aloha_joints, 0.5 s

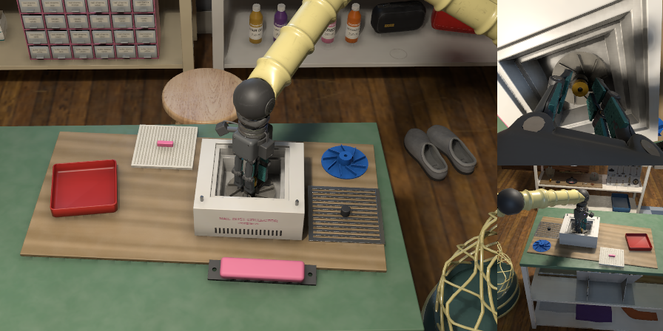R joints 119 11 58 85 122 70 92, 793 86 84, 1 0 -100, -54 -84 0, 38. Torso joints 441. Base. Camera 717 1304 1332, 5 -71 -70, -100 -8 2
[2.068, 0.198, 1.019, 1.479, 2.122, 1.226, 1.614, 0.34, 0.441, 0.000, 0.000, 0.000]

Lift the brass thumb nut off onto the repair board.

[2.066, 0.197, 1.024, 1.479, 2.111, 1.232, 1.574, 0.14, 0.441, 0.000, 0.000, 0.000]
